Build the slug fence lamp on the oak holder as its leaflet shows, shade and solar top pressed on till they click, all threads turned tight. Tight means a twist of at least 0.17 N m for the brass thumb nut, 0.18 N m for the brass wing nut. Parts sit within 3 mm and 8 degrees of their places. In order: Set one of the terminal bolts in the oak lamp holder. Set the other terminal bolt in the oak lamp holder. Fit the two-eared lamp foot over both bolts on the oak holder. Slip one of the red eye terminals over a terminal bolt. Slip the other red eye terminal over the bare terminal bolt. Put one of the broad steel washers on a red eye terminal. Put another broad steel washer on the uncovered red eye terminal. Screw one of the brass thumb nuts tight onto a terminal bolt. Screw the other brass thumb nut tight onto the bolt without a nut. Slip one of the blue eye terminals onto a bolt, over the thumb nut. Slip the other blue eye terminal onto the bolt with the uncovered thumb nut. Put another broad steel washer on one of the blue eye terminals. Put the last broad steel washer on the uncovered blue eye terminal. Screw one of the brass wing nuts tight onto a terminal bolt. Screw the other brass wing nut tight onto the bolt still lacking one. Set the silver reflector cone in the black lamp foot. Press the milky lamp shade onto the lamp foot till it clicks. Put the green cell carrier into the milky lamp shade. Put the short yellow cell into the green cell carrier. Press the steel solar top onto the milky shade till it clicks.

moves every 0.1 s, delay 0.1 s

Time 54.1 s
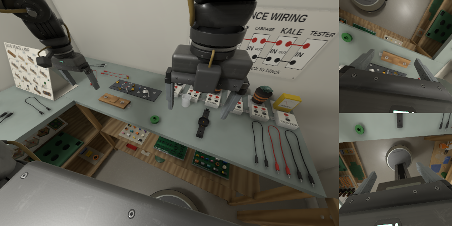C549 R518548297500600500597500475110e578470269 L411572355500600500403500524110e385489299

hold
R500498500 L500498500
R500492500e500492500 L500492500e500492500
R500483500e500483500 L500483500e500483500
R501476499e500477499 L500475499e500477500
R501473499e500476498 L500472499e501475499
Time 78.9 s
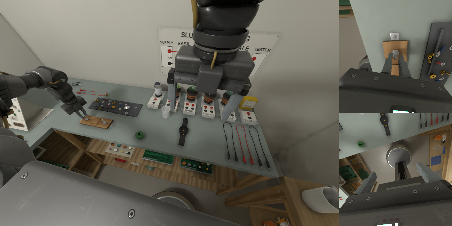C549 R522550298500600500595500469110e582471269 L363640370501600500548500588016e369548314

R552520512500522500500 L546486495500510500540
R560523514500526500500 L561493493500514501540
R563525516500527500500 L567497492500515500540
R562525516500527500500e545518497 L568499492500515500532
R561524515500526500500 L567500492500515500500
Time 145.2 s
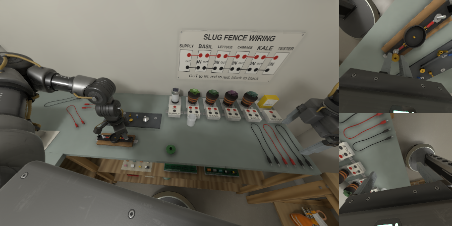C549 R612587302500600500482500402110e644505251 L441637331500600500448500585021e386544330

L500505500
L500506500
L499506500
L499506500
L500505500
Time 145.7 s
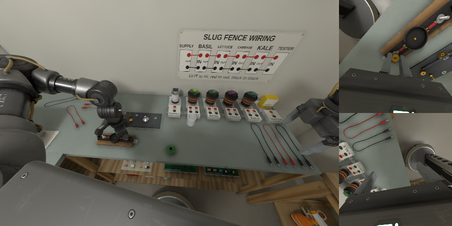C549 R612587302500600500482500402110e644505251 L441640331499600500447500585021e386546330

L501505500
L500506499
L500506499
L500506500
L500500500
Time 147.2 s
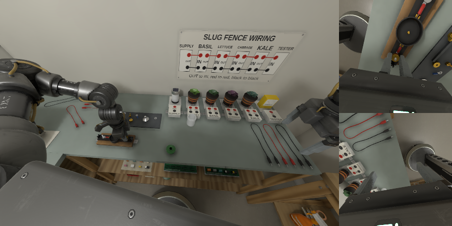C549 R612587302500600500482500402110e644505251 L441643331500600500505500600021e386548331

L500500501500559500500e502496501
L500500501500560500500
L501500501501559500500
L501500501501559500500
L501500501500559500500
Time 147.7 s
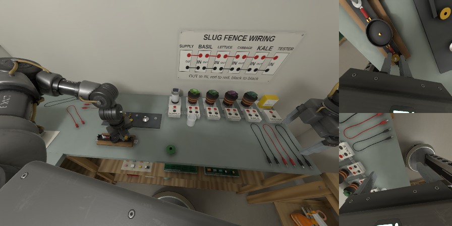C549 R612587302500600500482500402110e644505251 L441643331500600500588500547021e387548331

L501500501500559500500e499498500
L501500501500558499500
L501500501501559499500
L501500500501559500500e499499500
L501500500501559500500
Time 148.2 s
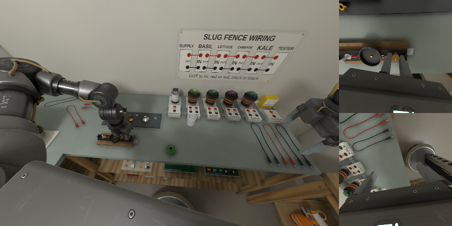C549 R612587302500600500482500402110e644505251 L441643331500600500586500449021e387547331

L501500500500558500500
L501500500500559500500e500499500
L501500500500559500500
L501500500500558500500
L501500500500559500500e499498500
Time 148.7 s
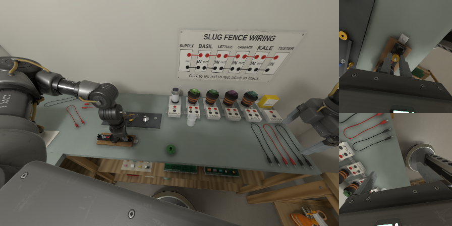C549 R612587302500600500482500402110e644505251 L441642331500600500500500400021e387547331

L501500500500558499500
L500500500500555500510
L500500500500536500506
hold
hold
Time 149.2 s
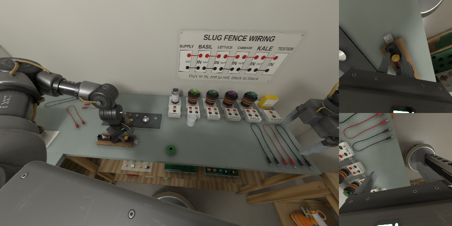C549 R612588302500600500482500402110e644506251 L441643331500600500427500432031e387547331

L499500500500496500500
L499496500500475500500
L500493500500452500500e498495499
L501494500500440500500e499494500
L501497500500437500500e499497500
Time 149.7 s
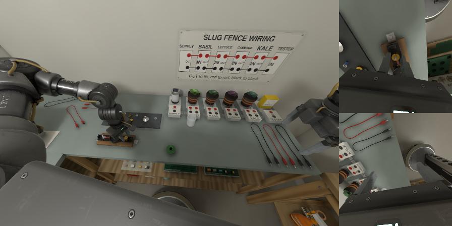C549 R612587302500600500482500402110e644505251 L441641331500600500462500408027e387546331

L500499500500437500500
L499500500500436500500e499498500
L500500500500436499500
L500500500500436500500
L500501499500437500500
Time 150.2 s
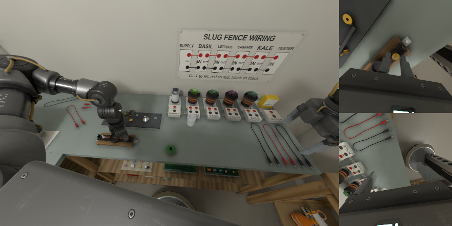C549 R612587302500600500482500402110e644505251 L441641331500600500566500425027e386546330

L500500500500436500500e502498501
L500500500500437500500
L500500500500436500500
L500500499500436500500
L500500500500436500500e500500500
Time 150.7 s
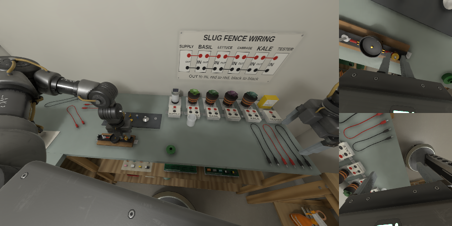C549 R612588302500600500482500402110e644506251 L441642331500600500596500527027e386547331

L500500500500437500500
L500500500500437500500
L500504500500436500500e501500501
L500509500500436500500
L500507500500436500500
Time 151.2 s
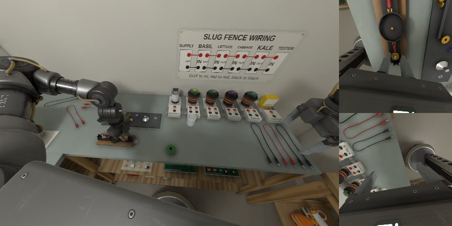C549 R612587302500600500482500402110e644505251 L441642331500600500519500598027e387546331

L500503500500440500473
L500500500500461500500
L500500499500484500500
hold
hold
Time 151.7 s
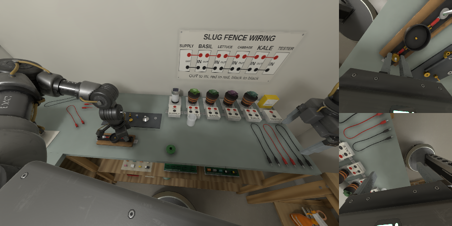C549 R612587302500600500482500402110e644505251 L441643331500600500452500588021e387548331

hold
L500500500500525500500e502497501
L500500500500550500500
L500500500500562500500
L500500500500564500500e500499500
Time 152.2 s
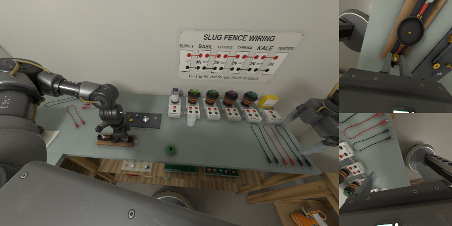C549 R612587302500600500482500402110e644505251 L441643331500600500505500600021e387548331

L500500500500564500500
L500500500500563500500
L500500500500564500500e500500500
L500500501500561500500
L500500501501548500500
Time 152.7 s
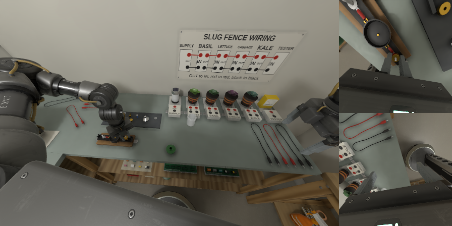C549 R612587302500600500482500402110e644505251 L441643331500600499592500540021e387547331

L500500501501532500500
L500500501501523500500e502497501
L500500501500521500500
L500500501500521500500
L500500501501524500500
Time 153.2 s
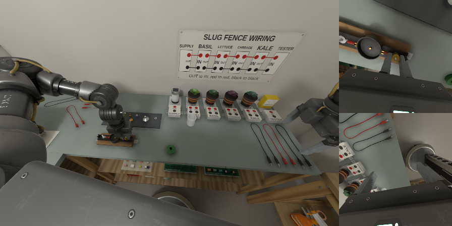C549 R612587302500600500482500402110e644505251 L441643331500600499600500495021e387547331

L500500501501537500500
L500500501501552500500
L500500501500562500500e499497500
L500500501500564500500
L501500501500564500500
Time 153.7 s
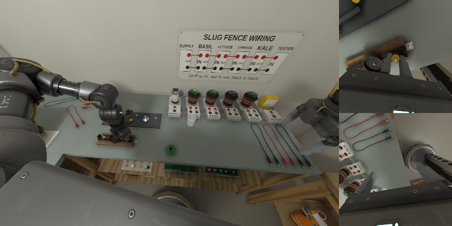C549 R612587302500600500482500402110e644505251 L441644331500600500559500420021e387547331

L501500501501564499500
L501500501501564499500e499500499
L501500501500563499500
L501500501500564500500
L501500501500560500510e502498501
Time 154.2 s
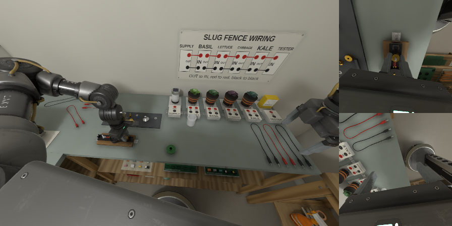C549 R612587302500600500482500402110e644505251 L441644331500600499454500411021e387547331

L501500500501540500506
hold
L501500500500503499500
L500499500499496499500
L500495500500475500500
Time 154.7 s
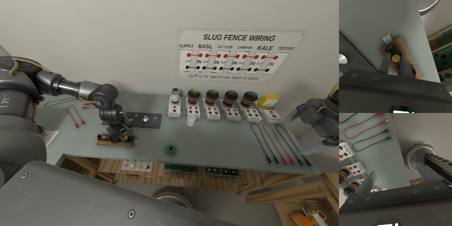C549 R612587302500600500482500402110e644505251 L441643331500600500427500431027e387547331

L500491500500452500500
L500492500500439500500e499493499
L500496500500436500500
L500499500500436500500
L500500499500437500500
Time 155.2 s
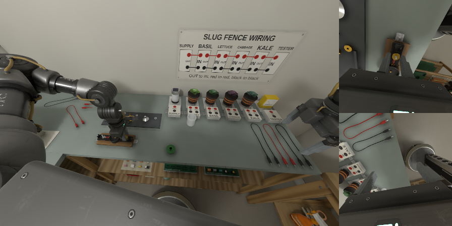C549 R612587302500600500482500402110e644505251 L441640331500600500517500401027e386545331

L499500500500437500500e500500500
L500500500500436500500
L500500500500436500500
L500500499500437500500e502498501
L500500500500436500500
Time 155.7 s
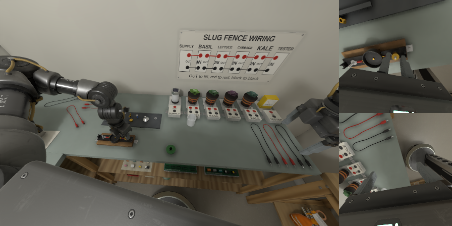C549 R612588302500600500482500402110e644506251 L441641331500600500596500471027e387546331

L500500500500436500500
L500500500500436500500
L500500500500435500500e500500500
L500500500500436500500
L500501499500436500500
